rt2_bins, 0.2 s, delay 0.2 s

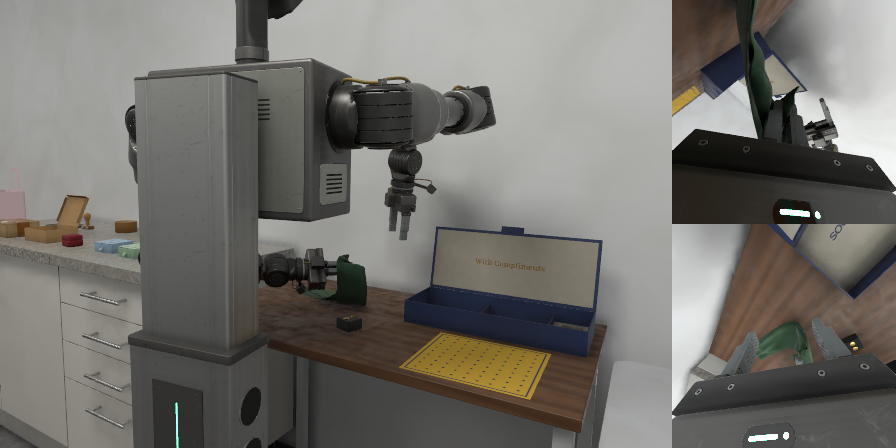R 605 -134 227, 13 11 -99, -77 -62 -17, 75. L 515 -18 124, 57 -82 1, 54 39 75, 7. Base. Camera -773 -544 420, 91 40 -12, 41 -91 2

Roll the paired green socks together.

0 128 128 128 128 128 128 81 128 128 128 81 189 124 242 128 128 128
